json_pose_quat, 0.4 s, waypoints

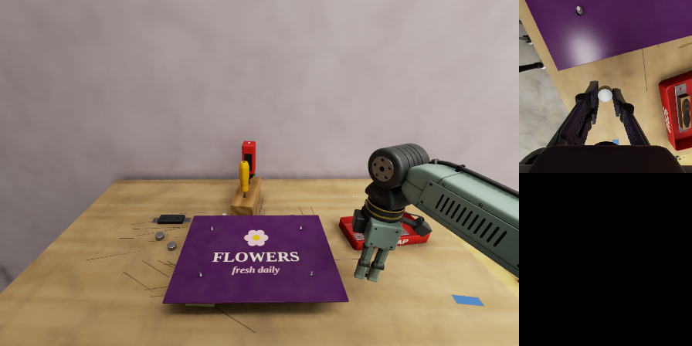R 602 -238 88, 0 0 -100, 97 -26 0, 23. Base. Camera 247 -1 514, 88 -1 -48, -1 -100 0
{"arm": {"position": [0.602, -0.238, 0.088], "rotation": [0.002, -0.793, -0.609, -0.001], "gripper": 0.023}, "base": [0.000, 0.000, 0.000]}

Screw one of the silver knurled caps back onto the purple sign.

{"arm": {"position": [0.602, -0.206, 0.107], "rotation": [0.002, -0.671, -0.741, -0.001], "gripper": 0.012}}
